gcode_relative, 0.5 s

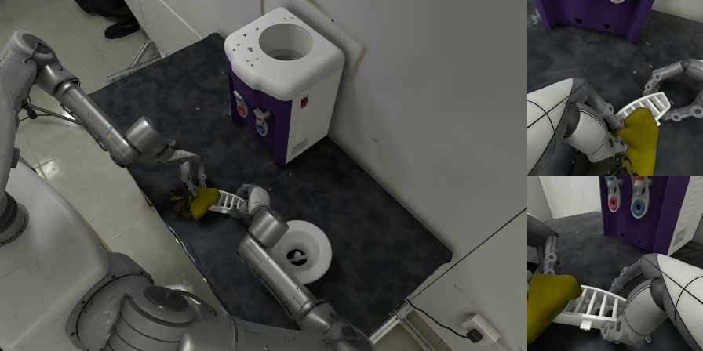R 481 -26 29, -21 53 -82, 93 36 0, 40, tips 14 21 134, 25 79 136, 7 76 135, -11 72 131. L 433 79 56, -34 -64 -69, -87 -6 49, 5, tips 15 -32 135, 26 -52 135, 9 -55 137, -11 -44 128. Base. Camera 100 -424 1088, 41 32 -85, 64 -77 1

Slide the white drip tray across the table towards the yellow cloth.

T1 G91 G1 X-0.2 Y0.7 Z0.2 A0.0 B0.0 C0.0 S25.3
T2 G91 G1 X1.4 Y-2.0 Z0.0 A0.0 B0.0 C0.0 S0.0
